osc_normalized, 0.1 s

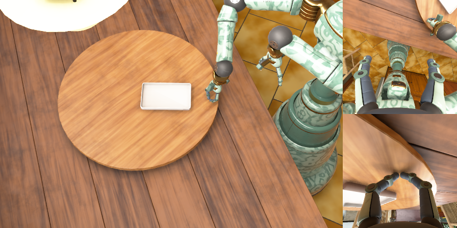R 446 -192 830, 34 4 -94, -12 99 0, 1, tips 0 -6 93, 0 5 94. L 358 -6 1184, 0 0 -100, 0 -100 0, 83, tips 0 50 96, 0 -49 97. Camera 973 506 2318, -21 -43 -88, -86 51 -4

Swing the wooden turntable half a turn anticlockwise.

[-0.074, -0.125, 0.001, 0.000, 0.000, 0.000, 0.49, 0.000, -0.014, 0.002, 0.000, 0.009, 0.001, 0.000, -0.001, 0.000, 0.000, 0.000, 0.000, -1.00, 0.000, 0.000, 0.000, 0.000, 0.000, 0.000]
